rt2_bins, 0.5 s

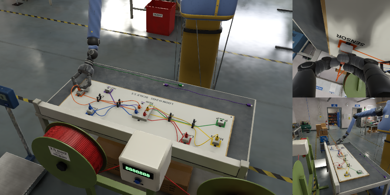R 623 -858 69, 77 -22 -59, 10 97 -23, 0, tips 0 -14 161, 15 -2 156, -15 16 162. Base. Camera 1975 -197 1184, -76 -10 -64, -13 99 0

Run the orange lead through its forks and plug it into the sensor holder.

0 124 129 129 131 135 126 255 128 128 128 128 128 128 128 128 128 128 128 128
